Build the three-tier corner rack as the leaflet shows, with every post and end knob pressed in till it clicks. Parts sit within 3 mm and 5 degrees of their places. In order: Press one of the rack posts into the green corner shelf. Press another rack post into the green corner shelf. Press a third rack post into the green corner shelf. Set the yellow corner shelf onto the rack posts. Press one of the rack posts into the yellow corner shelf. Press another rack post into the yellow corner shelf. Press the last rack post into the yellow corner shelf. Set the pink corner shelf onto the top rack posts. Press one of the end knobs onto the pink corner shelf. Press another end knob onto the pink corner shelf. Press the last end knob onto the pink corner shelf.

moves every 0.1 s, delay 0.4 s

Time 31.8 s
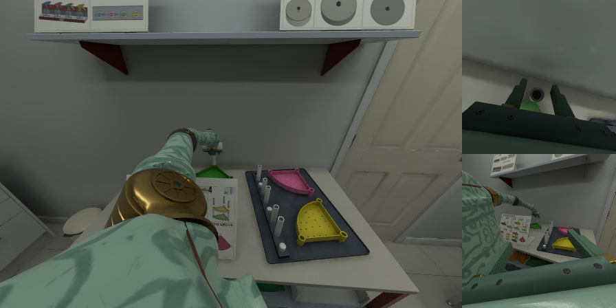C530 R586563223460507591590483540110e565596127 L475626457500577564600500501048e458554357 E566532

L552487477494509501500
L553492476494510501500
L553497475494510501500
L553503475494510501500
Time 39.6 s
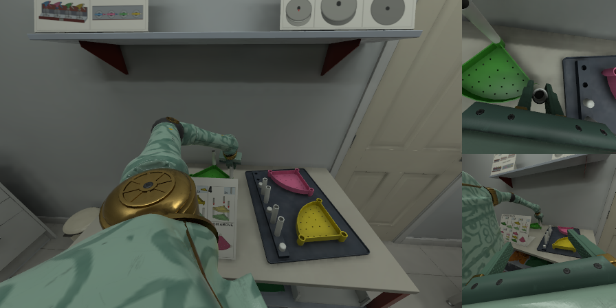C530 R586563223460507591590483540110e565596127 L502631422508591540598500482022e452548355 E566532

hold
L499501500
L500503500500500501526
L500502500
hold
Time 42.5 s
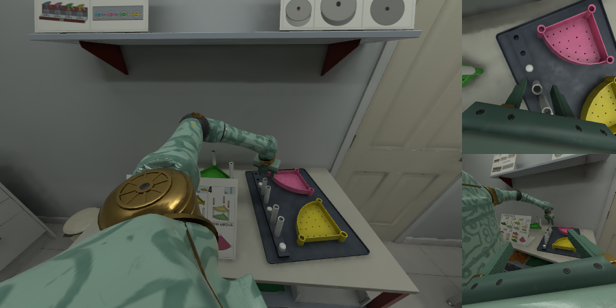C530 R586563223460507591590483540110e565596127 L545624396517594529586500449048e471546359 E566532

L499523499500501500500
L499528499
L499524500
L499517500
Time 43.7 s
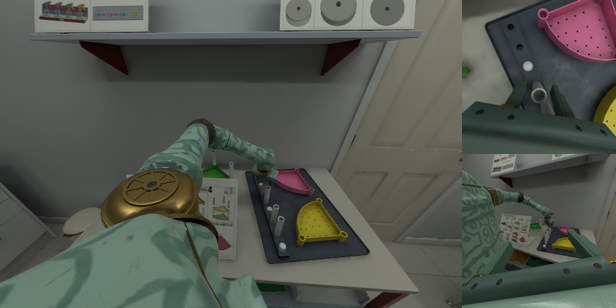C530 R586563223460507591590483540110e565596127 L545638396518594529586500448048e475550359 E566532

L499492500500500500490
L499483500
L492475502500498500500
L481470505500495500500
L467474510500493500500
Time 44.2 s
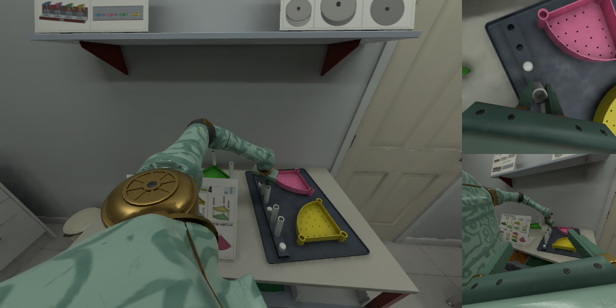C530 R586563223460507591590483540110e565596127 L545638396518594529586500448022e475550359 E566532

L456481513500491500500
L451484515499489500500
L450485515499489500500
L449486515500489500500
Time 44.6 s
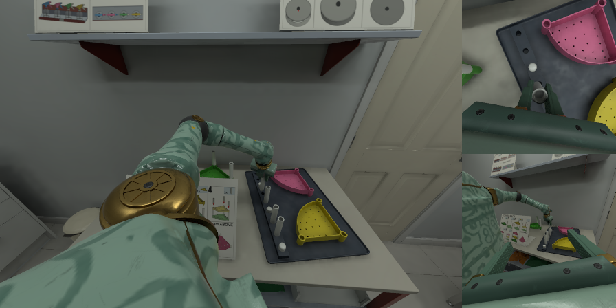C530 R586563223460507591590483540110e565596127 L541628397517594530587500451022e468547359 E566532

L450487514500489501500
L450488515500489501500
L449491515500489500500e472505485
L448494515500489500500e474506485
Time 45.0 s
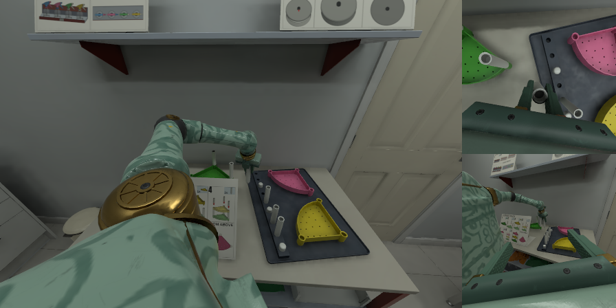C530 R586563223460507591590483540110e565596127 L521621403513594532593499464022e452546356 E566532

L447496515500489501500e478507486
L447499515500489501500e481503488
L448502515500488500500e484501489
L449504515501488500500e486502489
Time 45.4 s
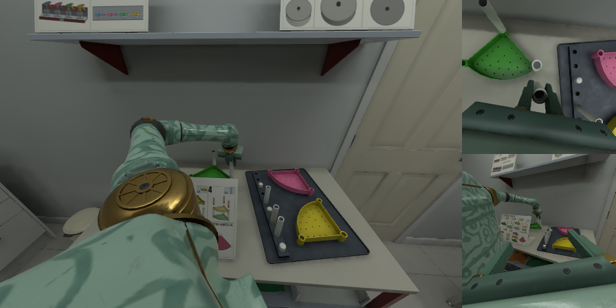C530 R586563223460507591590483540110e565596127 L499615410508594533598499480022e438547350 E566532

L449505515501489501500e489504491
L449507515500489501500e493503494
L449508514500489500500e495504495
L452507513501490500500
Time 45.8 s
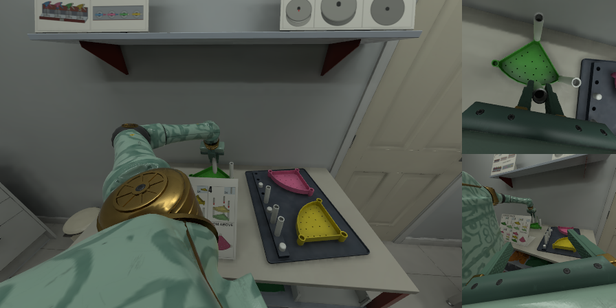C530 R586563223460507591590483540110e565596127 L477615416502594534600499497022e429549344 E566532

L457507512501491500500
L470510508500494501500
L486511504500497501500
L496507502
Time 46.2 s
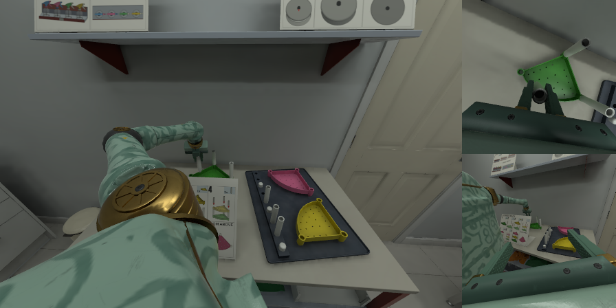C530 R586563223460507591590483540110e565596127 L452619424495594534599499515022e425551341 E566532

L499502500
hold
hold
hold
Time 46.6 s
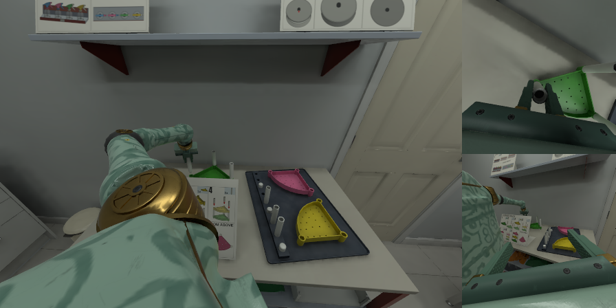C530 R586564223460507591590483540110e565596127 L442623427492594533597500523022e426552342 E566532

hold
L501500500
hold
L501500500
hold
L500500500
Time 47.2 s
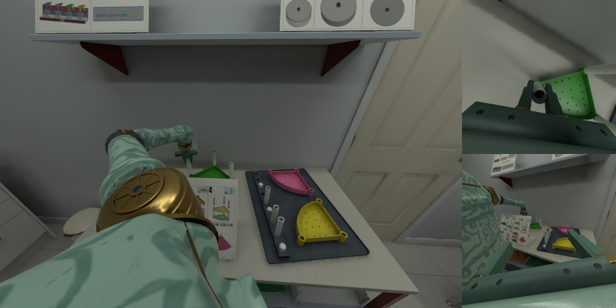C530 R586564223460507591590483540110e565596127 L441624427492594533597500523022e427552342 E566532

hold
L500503500
L501509500
L501512500
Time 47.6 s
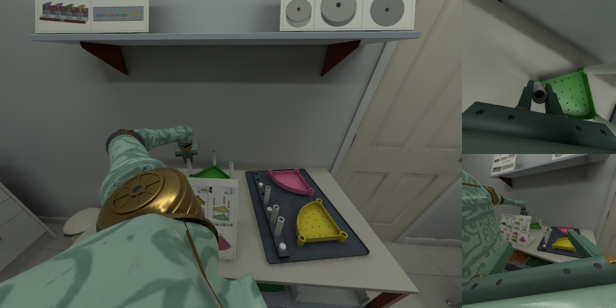C530 R586564223460507591590483540110e565596127 L442624427492594533597500523022e427552342 E566532

L500512500
L500511500
L500509500
L500508500
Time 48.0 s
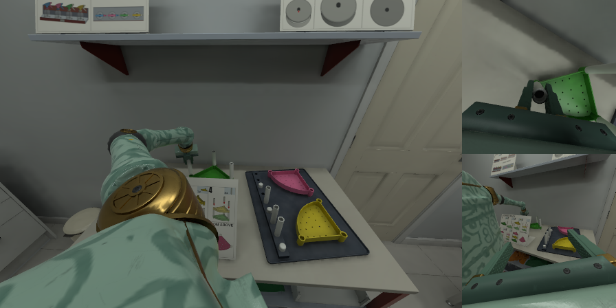C530 R586564223460507591590483540110e565596127 L442627427492594533597500523022e428552343 E566532

L499508500
L500506500
L500505500500500501500
L500504500
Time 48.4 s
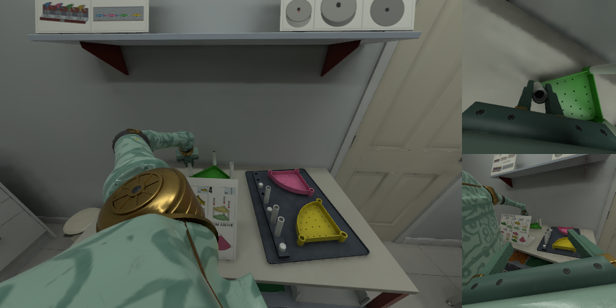C530 R586564223460507591590483540110e565596127 L442631428492594533597500523022e429552344 E566532

L500500500
L500498500
L499496500
L499495499
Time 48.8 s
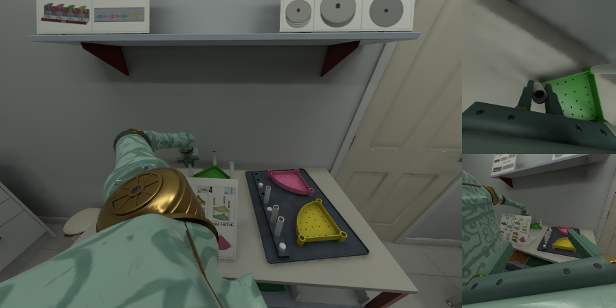C530 R586564224460507591590483540110e565596127 L442632428493594534597499523022e430553344 E566532

hold
hold
hold
hold
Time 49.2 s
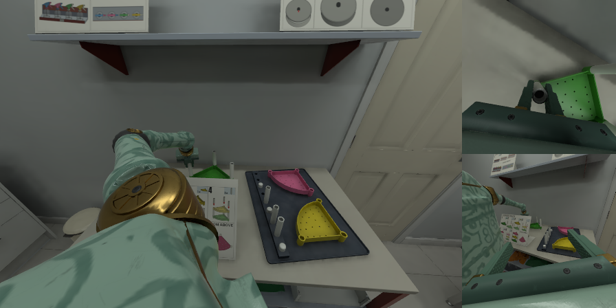C530 R586564223460507591590483540110e565596127 L442631427492594533597500523022e429552344 E566532

hold
L499499500
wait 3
L500501500
L500503500500500500526
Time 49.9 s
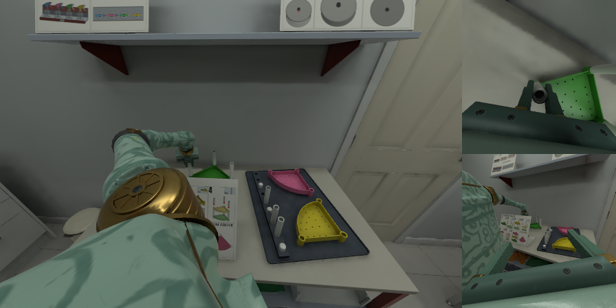C530 R586564223460507591590483540110e565596127 L442631427491594533597501523022e429552344 E566532

hold
L500501500500500500500
hold
L500498499
L500491499e495501496
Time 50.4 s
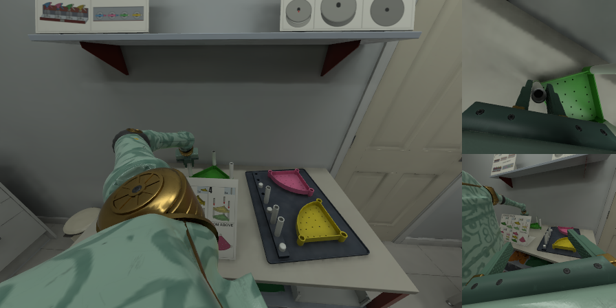C530 R586564223460507591590483540110e565596127 L442632428492594533597501523048e430552344 E566532

L501483499e492501493
L504472497500501500500e489499492
L511464494500503500500
L522466486500508500500
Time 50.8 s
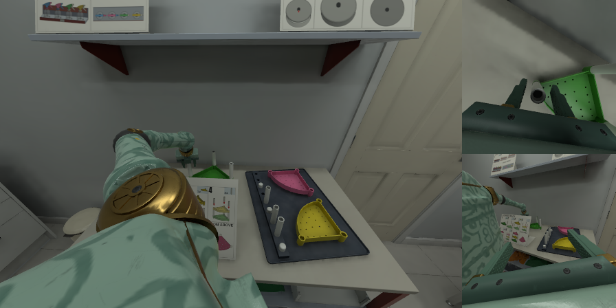C530 R586564223460507591590483540110e565596127 L442631427492594533597501523048e429552343 E566532

L535472478500512500500
L542478473499514500500e491498491
L545481472499515500484
L545481472499515499500
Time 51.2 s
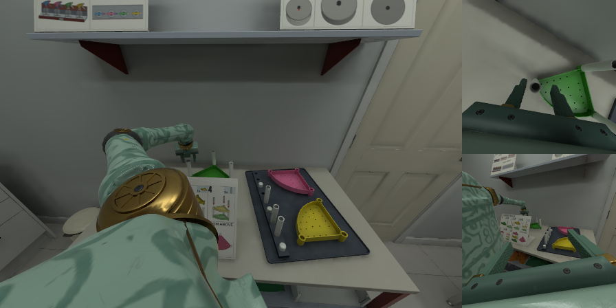C530 R586562223460507591590483540110e565596127 L444619426493594534598500521048e425551340 E566532

L545481471499516499500
L546481471499515499500e501498501
L546482471499515500500e505500505
L546484470499516500500e508498507
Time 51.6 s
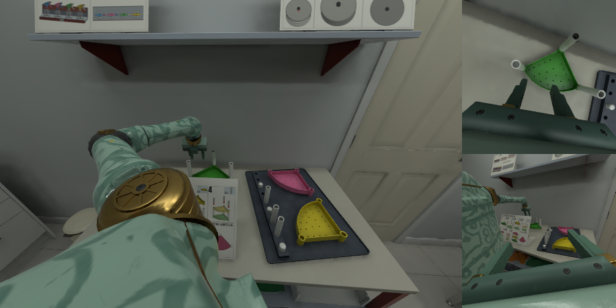C530 R586563223460507591590483540110e565596127 L463608414500594535600501498032e420549336 E566532

L547486470499516500500e509496509
L548489469499516499500e514496512
L548492469499517499500e515498513
L548496468499517500500e518499515
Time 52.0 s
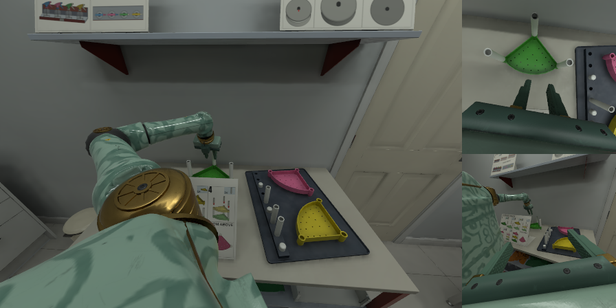C530 R586563223460507591590483540110e565596127 L482600401508594534597501476032e421548337 E566532

L548498469499516500500
L547503468499516500500
L546506468500516499500
L546509469500516499500
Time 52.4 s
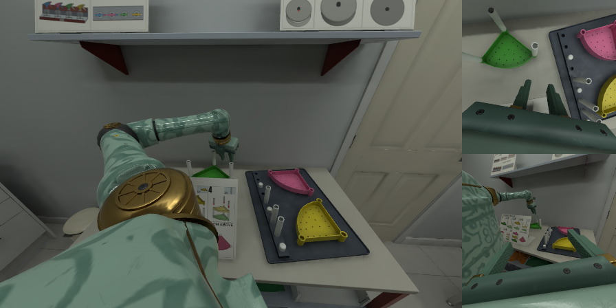C530 R586563223460507591590483540110e565596127 L502595388516594531588500453032e427547343 E566532

L546513469499516500500
L545516470499516500500
L544519470500516499500
L542522471500515499500
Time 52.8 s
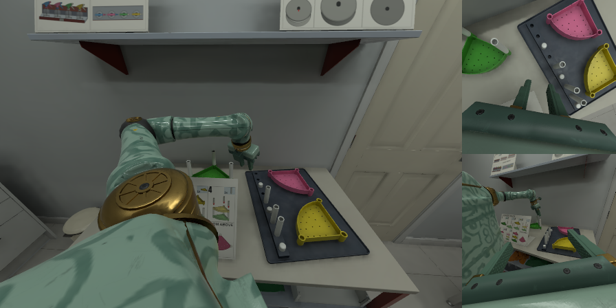C530 R586563223460507591590483540110e565596127 L519596376522594527577501436032e436545349 E566532

L541523472500515499500
L541525472500515499500e542502508
L540526472500514500500
L540526473500514500500
